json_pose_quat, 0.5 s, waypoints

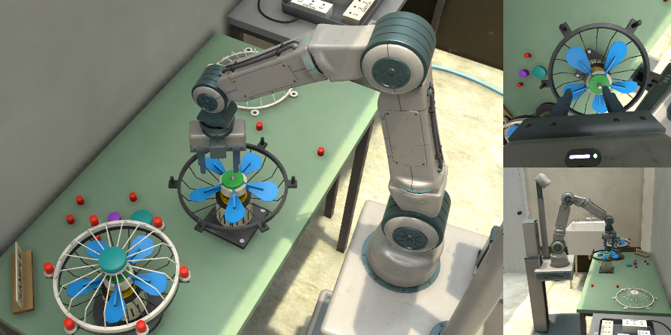R 469 8 201, 1 0 -100, -91 -41 -1, 58. Base. Camera 97 746 1199, 24 -59 -77, -93 -37 0
{"arm": {"position": [0.469, 0.008, 0.201], "rotation": [0.003, -0.841, 0.541, -0.004], "gripper": 0.058}, "base": [0.000, 0.000, 0.000]}

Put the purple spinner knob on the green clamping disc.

{"arm": {"position": [0.612, 0.066, 0.189], "rotation": [0.000, -0.949, 0.316, 0.000], "gripper": 0.047}}
